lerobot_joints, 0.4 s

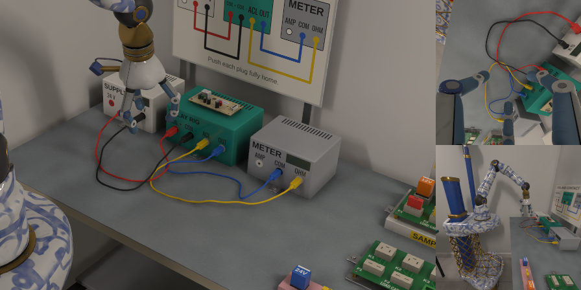R joints -50 27 -57 115 34 44 -26, 502 18 163, 17 0 -98, 98 -2 17, 73, tips 0 -45 147, 39 22 147, -38 22 147. Torso joints 530. Base. Camera -469 -754 863, 72 45 -53, 55 -83 6
{"j1.pos": -49.6, "j2.pos": 27.4, "j3.pos": -57.3, "j4.pos": 115.1, "j5.pos": 34.4, "j6.pos": 43.8, "j7.pos": -25.6, "grip.pos": 52, "thumb_x.pos": 0.0, "thumb_y.pos": -45.3, "thumb_z.pos": 147.1, "index_x.pos": 38.9, "index_y.pos": 22.1, "index_z.pos": 146.7, "middle_x.pos": -38.2, "middle_y.pos": 22.0, "middle_z.pos": 146.9, "t1.pos": 529.6, "forward.pos": 0.0, "left.pos": 0.0, "turn_left.pos": 0.0}

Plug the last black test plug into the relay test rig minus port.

{"done": true}
